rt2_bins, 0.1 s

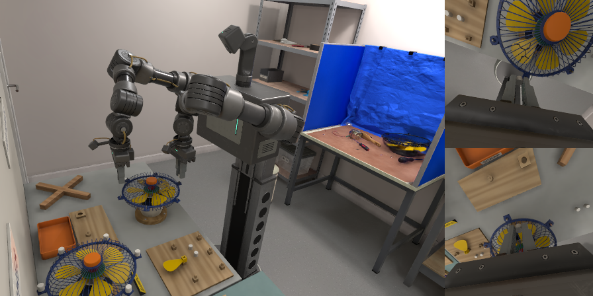R 546 -67 179, 0 0 -100, -28 -96 0, 14. L 342 11 177, 0 0 -100, 1 -100 0, 14. Base. Camera 927 823 768, -63 -65 -42, -75 66 11

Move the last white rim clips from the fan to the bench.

0 116 111 128 128 129 105 255 137 146 129 128 128 152 255 128 128 128
